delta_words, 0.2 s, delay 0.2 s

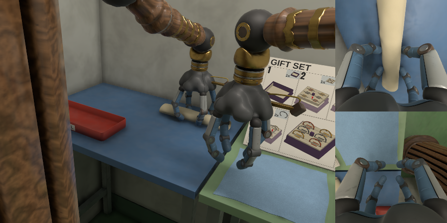R 178 357 564, 0 100 0, -96 0 -27, 50, tips 0 -35 179, 35 0 179, 0 35 179, -34 0 179. L 125 446 956, 0 100 0, 27 0 -96, 75, tips 0 47 179, 49 0 179, 0 -48 179, -49 0 179. Base. Camera 466, 2 41 91, 100 -6 0

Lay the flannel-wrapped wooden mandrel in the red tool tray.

R right 0 open 1t500500500i501500500m500501500r500500500 L right 0 close 27t500490500i488500500m500511500r512500500
